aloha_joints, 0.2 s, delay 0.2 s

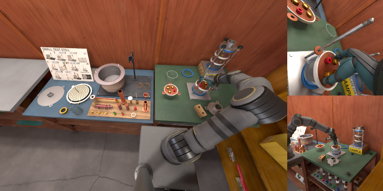R joints 63 37 28 89 28 40 -96, 501 -264 104, 11 -14 -98, 86 52 2, 68, tips 13 0 105, 18 80 107, 3 81 106. Torso joints 508. Base. Camera 9 162 667, 54 3 -84, 6 -100 0
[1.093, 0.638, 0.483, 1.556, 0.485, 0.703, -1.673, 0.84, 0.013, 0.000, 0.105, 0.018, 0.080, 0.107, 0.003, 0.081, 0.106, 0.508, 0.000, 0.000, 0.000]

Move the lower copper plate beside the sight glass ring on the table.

[1.091, 0.580, 0.489, 1.600, 0.481, 0.663, -1.678, 0.66, 0.011, 0.016, 0.105, 0.018, 0.075, 0.108, 0.004, 0.074, 0.105, 0.508, 0.000, 0.000, 0.000]
